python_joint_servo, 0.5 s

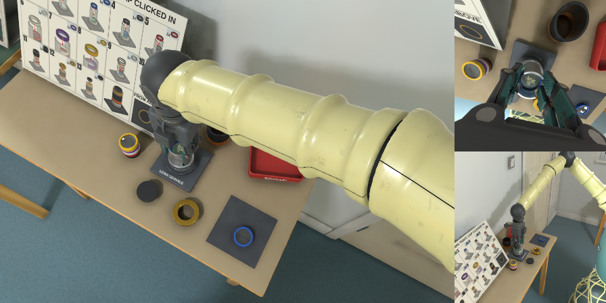R joints 130 13 50 101 -51 -61 76, 696 63 827, 0 0 -100, -22 -98 0, 39. Torso joints 413. Camera 429 -64 1460, 41 4 -91, 26 -96 8
arm.servo_j([2.270, 0.220, 0.880, 1.757, -0.893, -1.063, 1.324])
arm.gripper.move(0.039)
torso.move(0.413)

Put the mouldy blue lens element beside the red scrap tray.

arm.servo_j([2.303, 0.231, 0.907, 1.737, -0.860, -1.119, 1.303])
arm.gripper.move(0.029)
